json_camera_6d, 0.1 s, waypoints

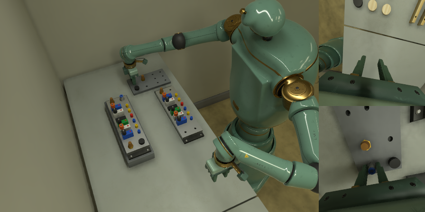R -155 -147 1586, 5 66 75, 39 68 -62, 25. L 224 262 1001, 5 66 75, -92 33 -22, 36. Camera 1920, -5 -66 -75
{"right": {"position": [-0.155, -0.147, 1.586], "rotation": [0.919, -0.326, 0.220, 0.390, 0.677, -0.624], "gripper": 0.025}, "left": {"position": [0.224, 0.262, 1.001], "rotation": [0.389, 0.679, -0.622, -0.919, 0.326, -0.219], "gripper": 0.036}}

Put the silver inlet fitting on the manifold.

{"right": {"position": [-0.154, -0.152, 1.580], "rotation": [0.925, -0.317, 0.211, 0.377, 0.681, -0.628], "gripper": 0.000}, "left": {"position": [0.224, 0.262, 1.001], "rotation": [0.401, 0.677, -0.618, -0.915, 0.336, -0.225], "gripper": 0.036}}
